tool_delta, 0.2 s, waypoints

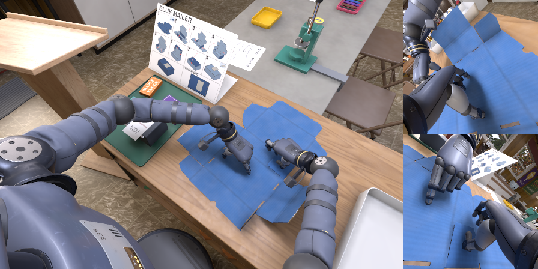R 239 780 380, -13 97 22, -51 -26 82, 25, tips 16 19 106, 16 75 107, 6 44 74, -10 40 66, -22 39 60. L 101 779 350, 1 100 0, -77 1 64, 65, tips 17 9 123, 15 -98 126, 6 -44 74, -10 -40 66, -22 -39 60. Base. Camera 794, -4 85 53, 100 4 0

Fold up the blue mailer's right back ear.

R497495475488500499514t495486513i498513514m500500501r500500499l500500500 L512526472501501501480t499484499i500512497m500500500r500500500l501500500 B500500500
